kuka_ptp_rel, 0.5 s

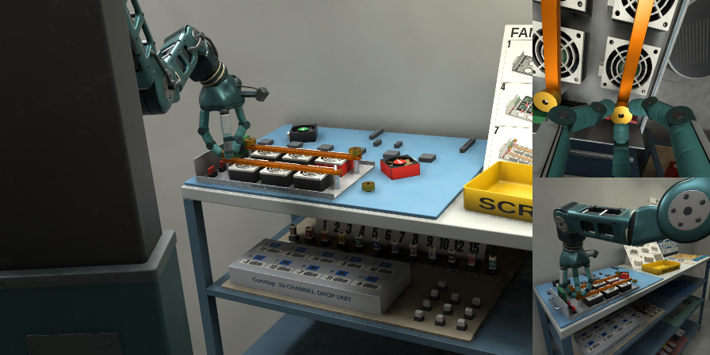R joints 4 24 77 -26 -70 -137, 561 -79 950, 0 1 -100, -71 71 1, 20, tips 0 -18 153, 16 9 152, -16 9 152. Torso joints 833. Base. Camera -938 -363 1444, 93 13 -35, 10 -99 -11

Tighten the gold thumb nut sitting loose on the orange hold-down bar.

PTP_REL {A1 -1.90, A2 15.25, A3 -27.90, A4 -9.00, A5 -26.42, A6 56.98}
GRIP(4.6)
SET_middle({middle_x -1.0, middle_y -0.6, middle_z 0.3})
